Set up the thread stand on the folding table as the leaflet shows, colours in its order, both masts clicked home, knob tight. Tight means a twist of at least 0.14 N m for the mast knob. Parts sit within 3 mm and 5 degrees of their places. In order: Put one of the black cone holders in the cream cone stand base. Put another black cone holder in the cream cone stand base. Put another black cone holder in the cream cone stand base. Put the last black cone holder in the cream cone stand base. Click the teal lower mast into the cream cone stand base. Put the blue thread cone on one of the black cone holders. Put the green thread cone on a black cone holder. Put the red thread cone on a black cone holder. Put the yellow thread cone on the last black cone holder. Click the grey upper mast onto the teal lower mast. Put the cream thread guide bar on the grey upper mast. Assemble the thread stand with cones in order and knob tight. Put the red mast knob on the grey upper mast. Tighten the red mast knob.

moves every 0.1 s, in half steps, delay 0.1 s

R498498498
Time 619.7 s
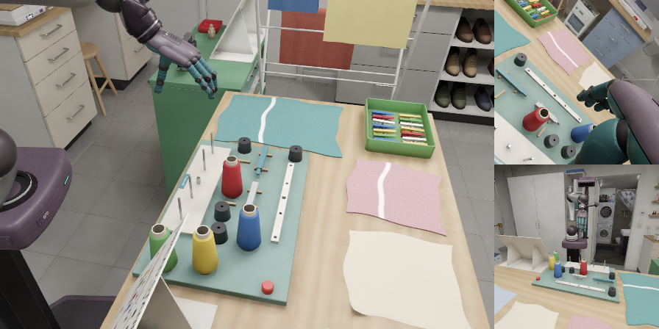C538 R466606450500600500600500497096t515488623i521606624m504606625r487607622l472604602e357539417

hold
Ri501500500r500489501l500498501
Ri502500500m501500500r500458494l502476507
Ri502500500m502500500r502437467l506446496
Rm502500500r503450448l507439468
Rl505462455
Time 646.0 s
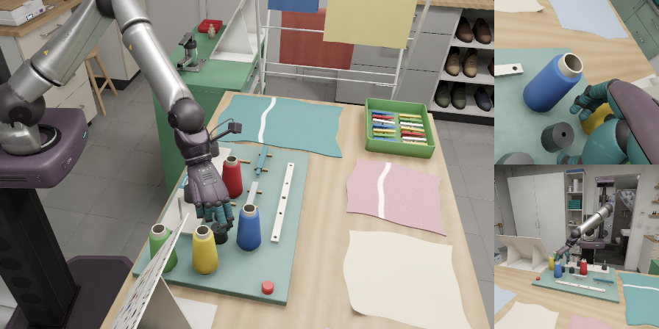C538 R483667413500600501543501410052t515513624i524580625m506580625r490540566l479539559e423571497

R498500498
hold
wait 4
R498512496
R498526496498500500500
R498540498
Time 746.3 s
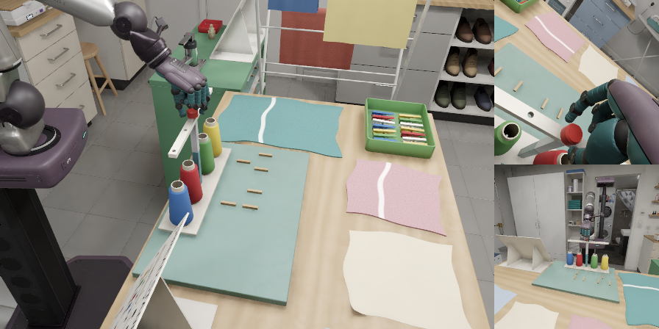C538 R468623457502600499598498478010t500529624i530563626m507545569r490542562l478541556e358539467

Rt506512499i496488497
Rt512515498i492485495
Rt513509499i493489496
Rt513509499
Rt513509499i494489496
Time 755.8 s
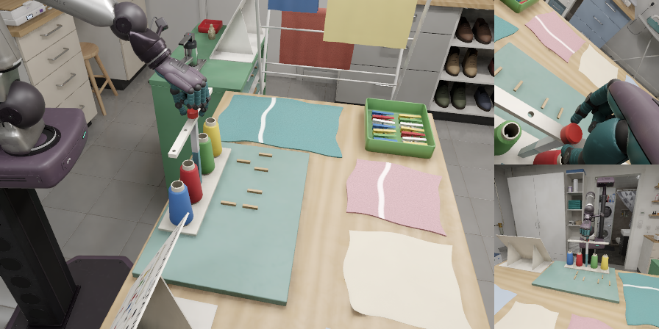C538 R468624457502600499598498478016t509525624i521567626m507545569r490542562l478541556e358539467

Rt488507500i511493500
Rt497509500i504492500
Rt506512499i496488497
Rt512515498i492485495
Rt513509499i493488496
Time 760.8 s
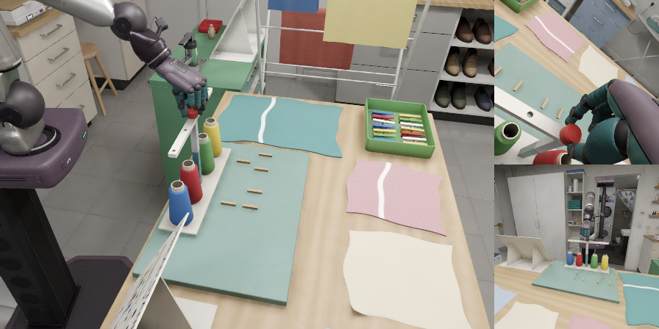C538 R468624457502600499598498478008t508529625i521561626m507545569r490542562l478541556e358539467

Rt511516495
Ri498485495
Rt502499499i497501500
Rt501496499i498504500
R500500500t500496500i500504500
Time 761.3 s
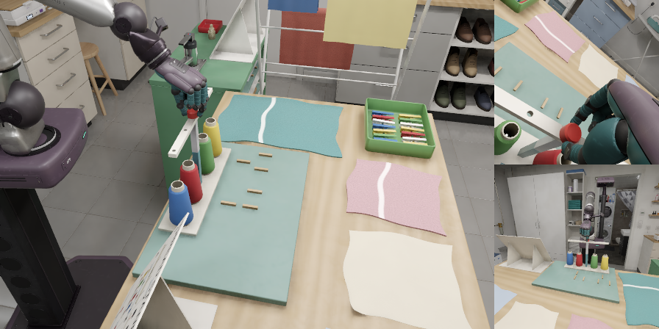C538 R468624457502600499598498478013t514526624i515565626m507545569r490542562l478541556e358539467

Rt497498500i504503500
Rt490501500i509500500
Rt486505500i513495500
Rt487507500i512493500
Rt495508500i506492499
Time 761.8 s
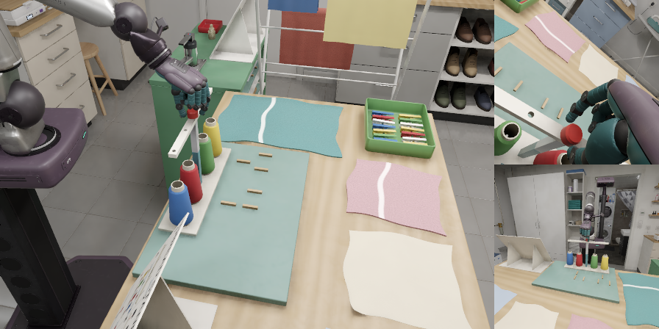C538 R468624457502600499598498478011t501528625i529563626m507545569r490542562l478541556e358539467

Rt504512499i497489497
Rt511514498i492485496
Rt514510499
Ri494489496
hold
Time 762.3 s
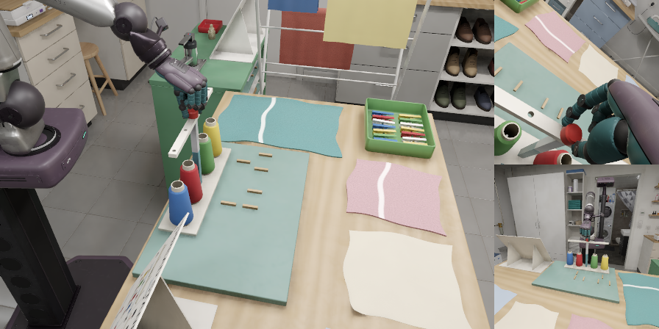C538 R468624457502600499598498478004t503533625i527558626m507545569r490542562l478541556e358539467

Rt512511497i494489495
Rt513512497i494489495
Rt513513496i494488495
Rt512514495i494487494
Rt511516495i495486495
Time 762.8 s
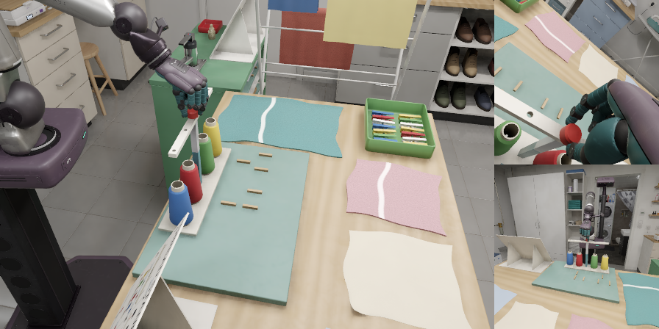C538 R468624457502600499598498478009t510529625i521561626m507545569r490542562l478541556e358539467

Rt510517495i497486495
Rt503501499i497501500
Rt501498499i499503500
Rt500496499i499505500
Rt498497500i502504500
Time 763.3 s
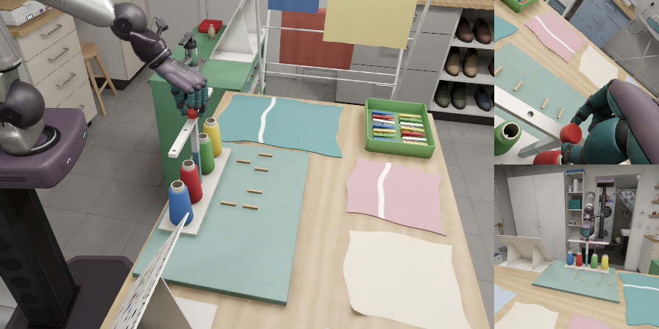C538 R468624457502600499598498478014t514526624i515565626m507545569r490542562l478541556e358539467

Rt493499500i507501500
Rt487504500i512497500
Rt486507500i513493500
Rt491508500i508492499
Rt501510499i501490498
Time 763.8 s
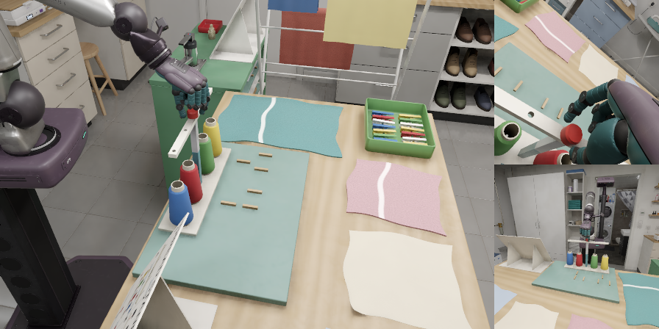C538 R468624457502600499598498478008t499530624i530561626m507545569r490542562l478541556e358539467

Rt509514499i494487497
Rt512515498i492486496
Rt513509499i493489496
R498500498t514509499
Rt514510498i495489495
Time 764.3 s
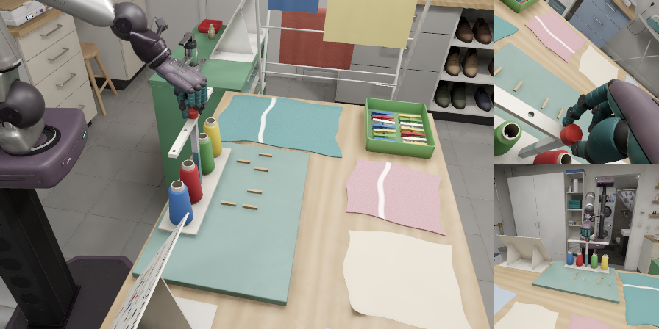C538 R468624457502600499598498478004t503532625i526558626m507545569r490542562l478541556e358539467

Rt513512497i495489495
Rt512513496i494488495
Rt512514495i494487494
Rt512515495i495486494
Ri496486495
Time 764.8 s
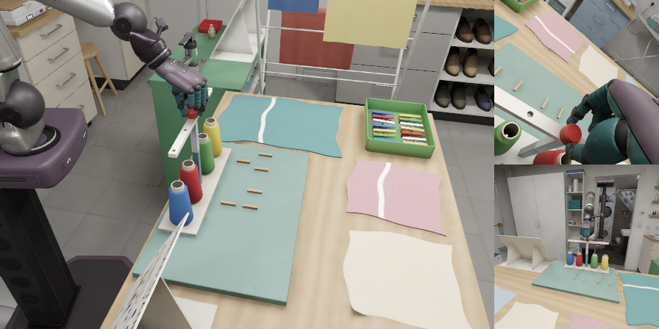C538 R468624457502600499598498478010t511529625i519562626m507545569r490542562l478541556e358539467

hold
Rt501499499i498502500
Rt500496499i500504500
Rt499496500i501504500
Rt495498500i505502500
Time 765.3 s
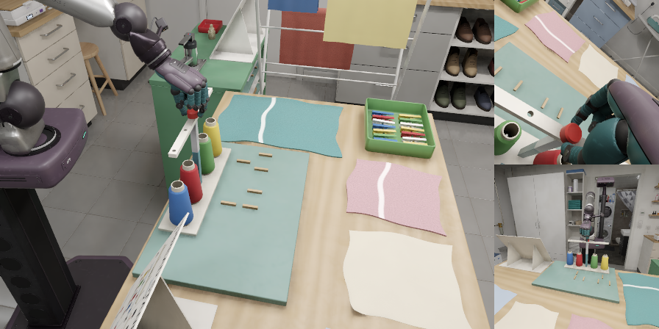C538 R468624457502600499598498478015t515525624i515566626m507545569r490542562l478541556e358539467

Rt489501500i510499500
Rt485506500i513495500
Rt488507500i511493500
Rt497509500i504492499
Rt506512499i496488497
